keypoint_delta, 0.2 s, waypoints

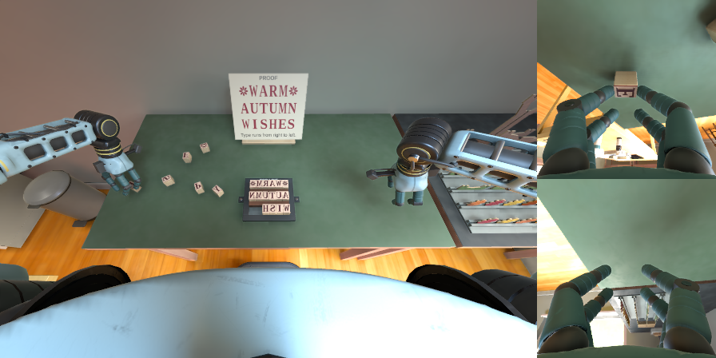R 381 466 223, 39 92 -4, 12 -1 99, 39, tips 18 -27 131, 19 27 131, -19 28 131, -19 -27 131. L -485 543 279, -16 92 -36, 91 0 -41, 27, tips 18 20 131, 19 -23 131, -19 -19 131, -19 19 130. Base. Head 0 60. Camera 585, 0 87 50, 100 0 0

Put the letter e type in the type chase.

R500500500499500496500500505t500500500i500501500m500500500r500500500 L500496500485499506514499494t500495498i500508498m500505498r500494498 B500500500 E501500
